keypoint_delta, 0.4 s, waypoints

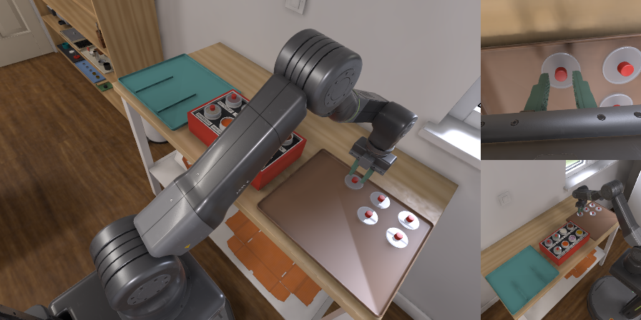R 417 644 494, 0 100 0, 69 0 -72, 30. Base. Camera 689, 5 77 64, 100 -7 0

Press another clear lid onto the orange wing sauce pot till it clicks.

R500517499499500501499500501 B500500500
